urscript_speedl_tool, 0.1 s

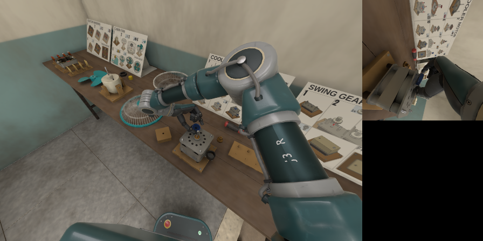R 70 428 328, 63 57 -52, 63 0 77, 28, tips 14 17 124, 15 77 125, 6 43 75, -10 40 66, -22 39 60. Base. Camera 560, 0 76 65, 100 0 0

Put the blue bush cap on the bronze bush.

speedl(in_tool([0.000, -0.001, -0.038, 0.00, 0.00, 0.00]), a=5)
rq_move(181)
set_thumb([0.000, 0.000, 0.000])
set_index([0.000, 0.000, 0.000])
set_middle([0.000, 0.000, 0.000])
set_ring([0.000, 0.000, 0.000])
set_little([0.000, 0.000, 0.000])
set_base([-0.001, -0.003, -0.02])
